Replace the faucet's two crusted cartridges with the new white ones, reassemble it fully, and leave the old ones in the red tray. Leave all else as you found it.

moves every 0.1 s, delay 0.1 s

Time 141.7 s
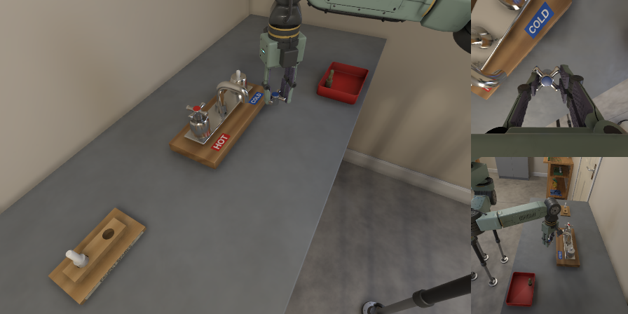C550 R520594385500600499596500529036e606546362

R465480541
R466485540
R467488539
R472493533
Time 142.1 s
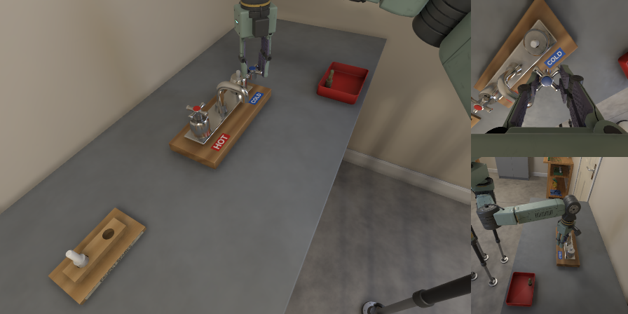C550 R506587401500600499596500529036e585543364

R480499525
R488502515
R495502507
hold
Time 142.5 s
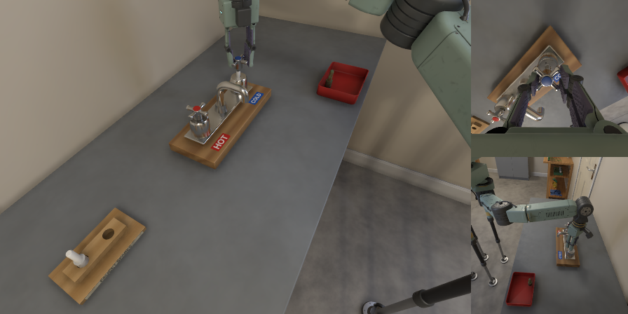C550 R499587408500600500596500529036e575543363

hold
R501500500
R501502500
R501505500
R501509500
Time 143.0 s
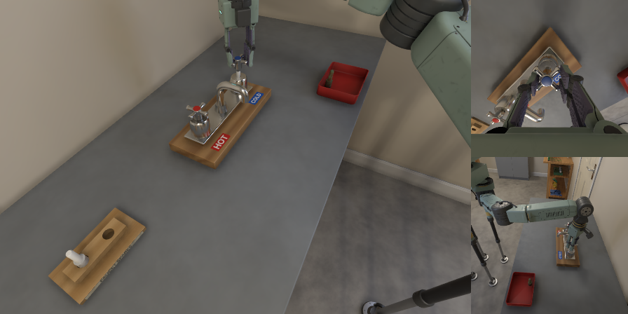C550 R500587408500600500596500529036e576543363

R501510500
R500509500
R500509500
R500511500
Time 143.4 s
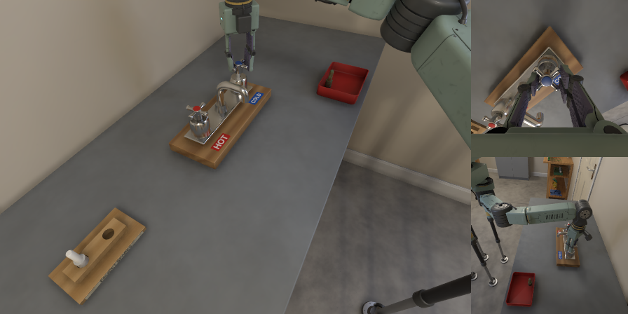C550 R500591408500600500596500529036e577545364

R500511500
R501511500
R501514500
R501516500
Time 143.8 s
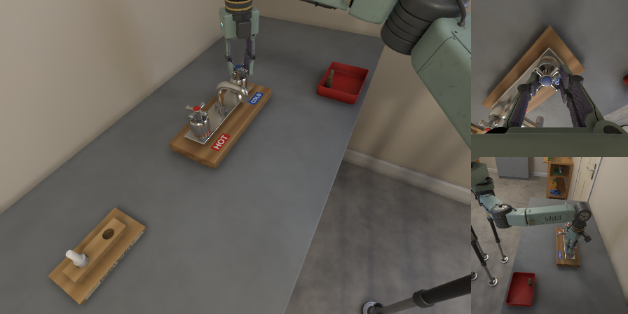C550 R500593408499600501596501529036e578546364

R501516500
hold
hold
R501507500
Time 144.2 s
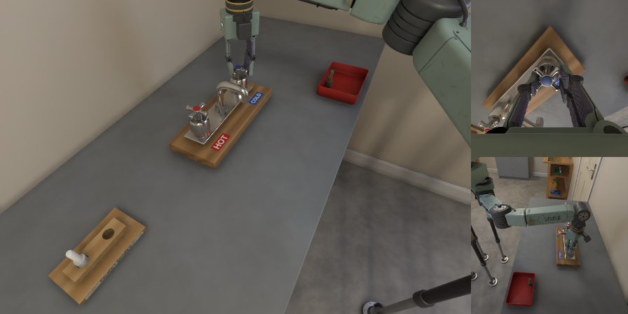C550 R500593408499600501596501529036e578547364

R501500500
R501498500
R501497500
hold
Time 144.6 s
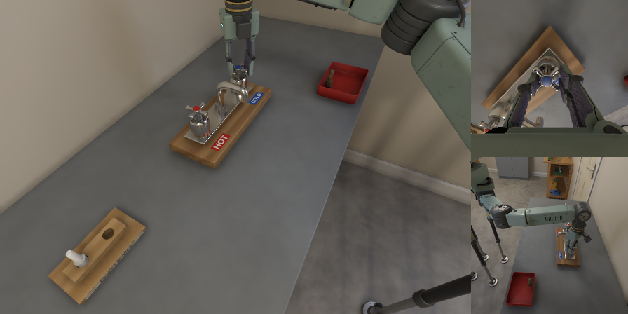C550 R500593408499600500596500529036e578546364

hold
R501497500500499499519
hold
hold
R500499500499500500500
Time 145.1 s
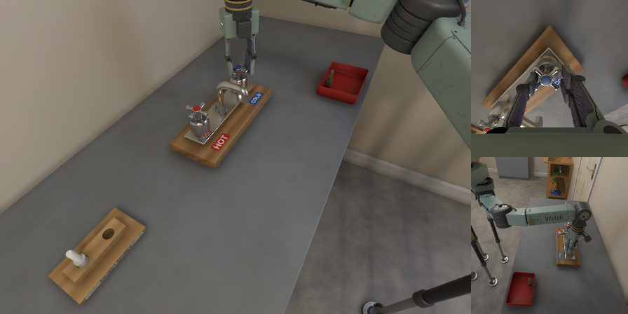C550 R500593408500600501596500529048e577546364

R499500500
hold
R500498499
R500495500
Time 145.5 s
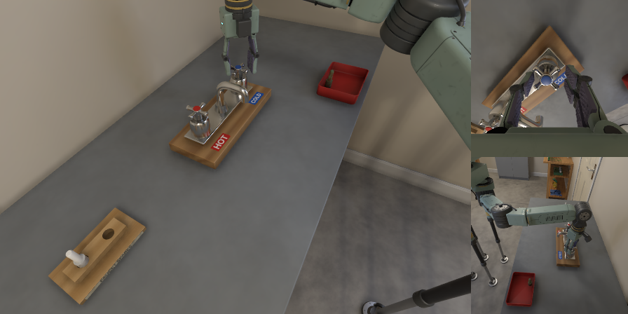C550 R500592408500600500596500529055e577546364

R500490500
R500485500
R497481494
R491478485
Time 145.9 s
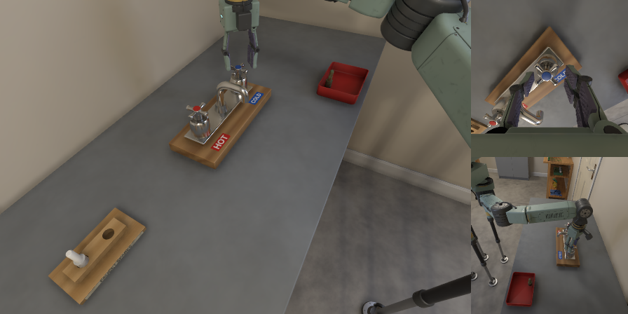C550 R500587408500600500596500529055e576543363

R485480473
R480485464e494495498
R477491458
R476496457
